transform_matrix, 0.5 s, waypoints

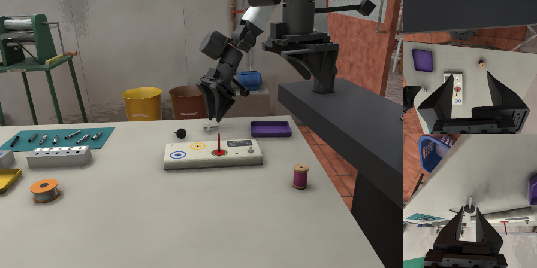R 430 -220 34, 51 38 -77, -58 81 2, 28. L 268 70 210, -2 3 -100, -3 100 3, 75. Camera 580 698 388, -11 -91 -40, -99 14 -5
right matrix: -0.632 -0.583 0.511 0.430 -0.438 0.813 0.385 -0.220 -0.640 0.019 -0.768 0.034; gripper: 0.028
left matrix: -0.999 -0.033 -0.021 0.268 -0.034 0.999 0.033 0.070 0.020 0.034 -0.999 0.210; gripper: 0.075

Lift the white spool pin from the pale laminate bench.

right matrix: -0.625 -0.587 0.514 0.442 -0.451 0.810 0.375 -0.214 -0.637 0.002 -0.771 0.013
left matrix: -0.999 -0.033 -0.021 0.268 -0.034 0.999 0.033 0.069 0.020 0.034 -0.999 0.210
